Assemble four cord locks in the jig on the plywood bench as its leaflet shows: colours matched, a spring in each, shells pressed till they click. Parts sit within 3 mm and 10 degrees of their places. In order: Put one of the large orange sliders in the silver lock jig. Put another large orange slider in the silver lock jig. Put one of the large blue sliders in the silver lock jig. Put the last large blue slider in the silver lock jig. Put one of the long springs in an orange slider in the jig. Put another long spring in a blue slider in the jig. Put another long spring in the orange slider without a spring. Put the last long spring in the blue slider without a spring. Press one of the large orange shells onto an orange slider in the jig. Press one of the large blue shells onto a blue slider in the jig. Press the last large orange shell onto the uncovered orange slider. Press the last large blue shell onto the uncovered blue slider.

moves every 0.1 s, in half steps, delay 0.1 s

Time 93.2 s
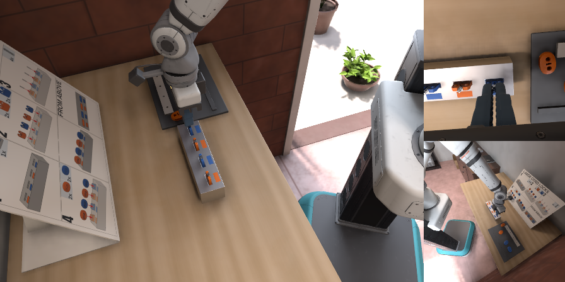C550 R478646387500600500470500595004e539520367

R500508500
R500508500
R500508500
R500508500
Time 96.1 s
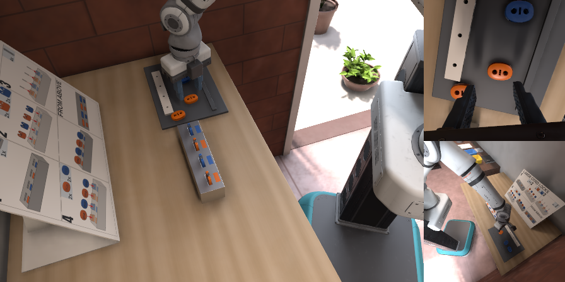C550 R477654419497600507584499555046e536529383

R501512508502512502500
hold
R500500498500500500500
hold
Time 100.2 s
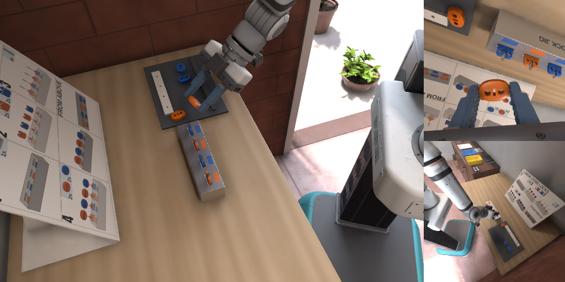C550 R481635388430564468558525422037e555514383

R496506460460522526500
R496512464463520530500
R497520468467518532500
R499526474473514531500
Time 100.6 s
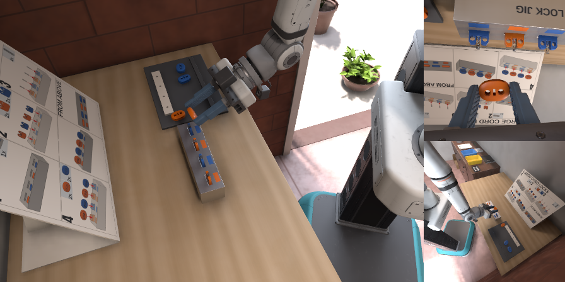C550 R480636379413537467539508408037e544525389

R502530480479512530500
R502530484483510530500
R503528486487508526500
R503518490492504517500
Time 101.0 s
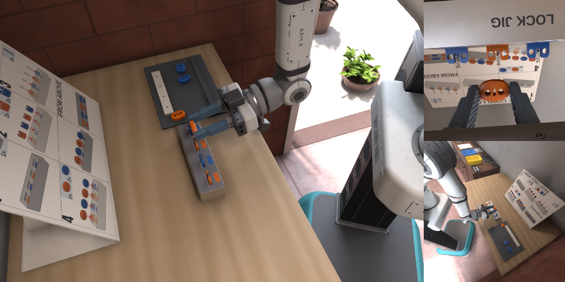C550 R480641376406517470531502405037e534538393

hold
hold
hold
hold
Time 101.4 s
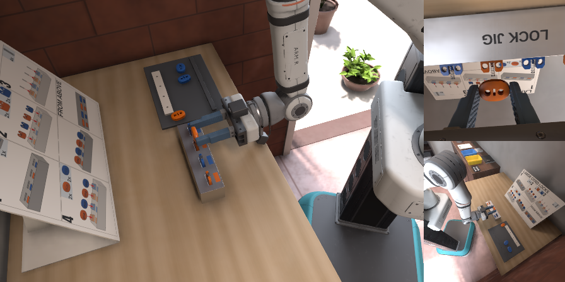C550 R481643375405509471529501404037e530546395

R500502500
R500506500
R500508500
R500508500
R500508500
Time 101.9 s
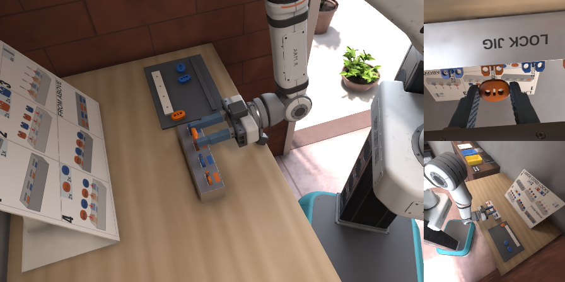C550 R481645375405509471529501404037e530547395

R500510500
R500512500
R500510500
R500506500
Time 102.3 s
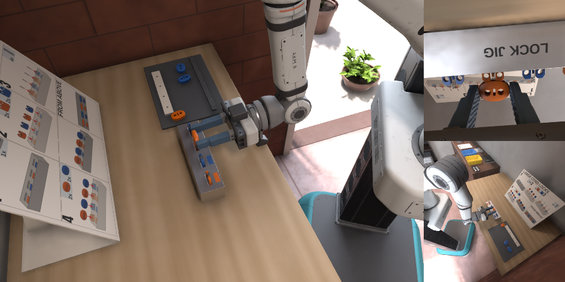C550 R481647375405509471529501404037e529549396

hold
hold
hold
R500508500
R500516500
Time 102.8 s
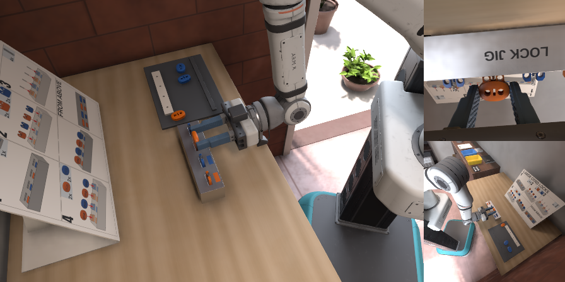C550 R481647375405509471529501404037e529550396

R500518500
R500514500
R500508500
R500508500
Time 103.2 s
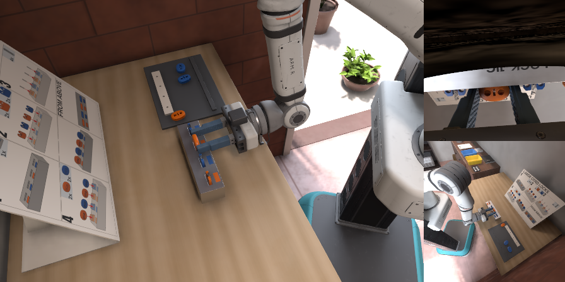C550 R481650375405508471529501404037e528553397

hold
hold
R500502500
R502500500
R502496500
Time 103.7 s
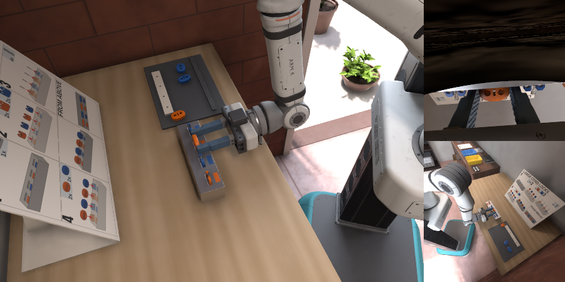C550 R481650375405508471529501404037e527554397

R502494500
hold
hold
hold
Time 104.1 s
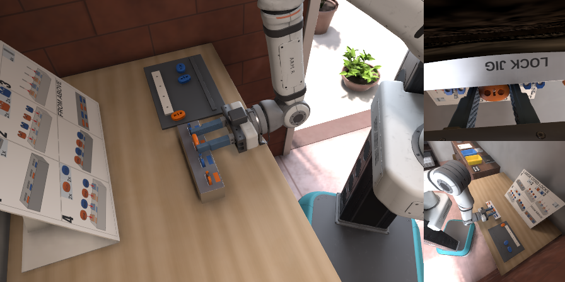C550 R481650375405509471529501404037e528552397

R500502500
R500504500
R502506500
R502502500500500500510
R502500500500500500505
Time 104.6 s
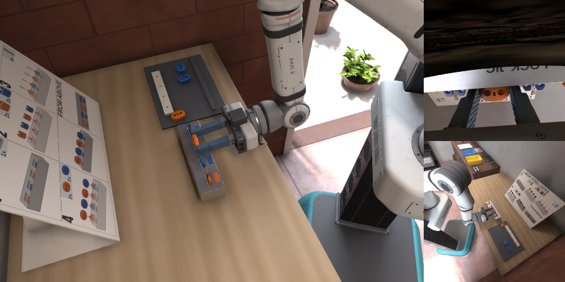C550 R481650375405509471529501404037e528553397

hold
hold
hold
R498494500
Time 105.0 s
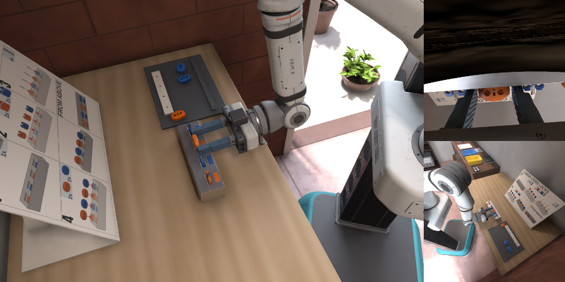C550 R481650375405508471529501404042e528553397

R498488500
R500478500
R502470500
R508462501
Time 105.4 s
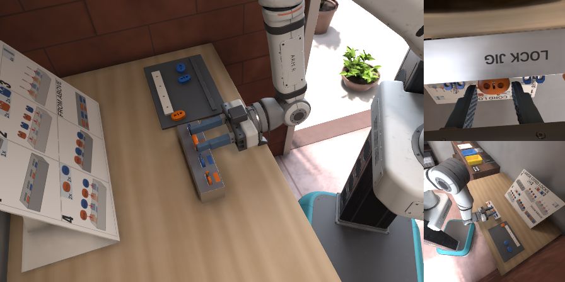C550 R481647375405508471529501404042e528551396

R511456509504500500500
R503444528522492498500
R489438549542484496503
R480448564558476496500
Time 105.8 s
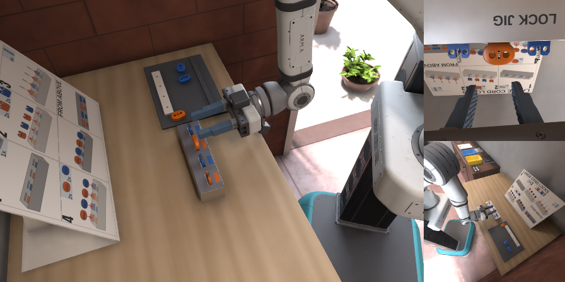C550 R481638378406512469532510406042e535540396

R481468570564472493500
R481486572566470493500
R483496572566470495500
R485506570566468495500
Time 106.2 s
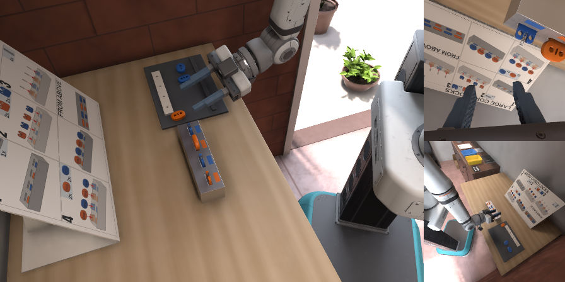C550 R478632392413531461550546426045e548526396

R485512568564466495500
R487514568562462496500
R487518568562460496500
R487520568560458496500
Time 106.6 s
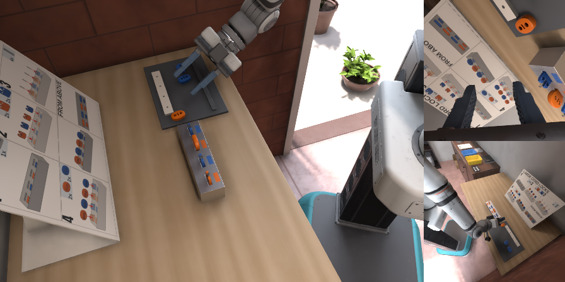C550 R475634406425551458565569468045e552524397

R489520566558458494500
R491520565556456494500
R491520565556454494500
R491520565554450495500
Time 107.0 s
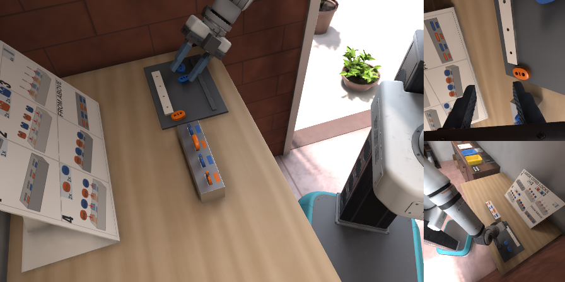C550 R473639422441572463569569524045e550527400

R491522565552448493500
R492522563549448491500
R492522563547446491500
R492522561545446489500
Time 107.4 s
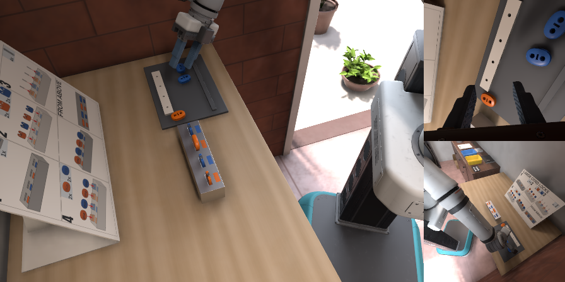C550 R471643433456585470557552564045e548531402

R492526561543444488500
R494528559541442486500
R496532555539442484500
R497536549535446484500
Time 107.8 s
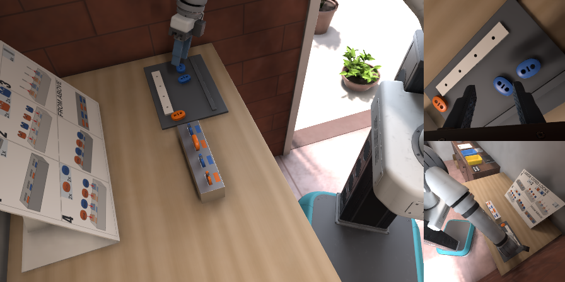C550 R470648446473595482528525593045e542539404

R496540539533450485500
R497540530526454483500
R498536524523460486500
R500522516513476491500
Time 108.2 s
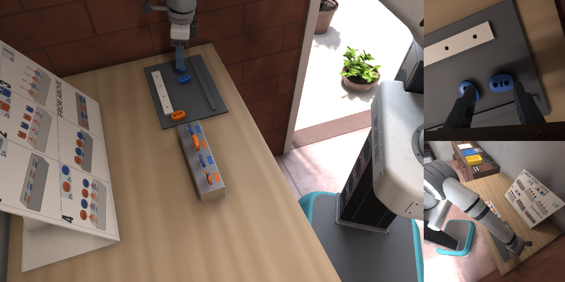C550 R469656453488599495495504600045e536548405

hold
R500498500502498500500
hold
R500500500
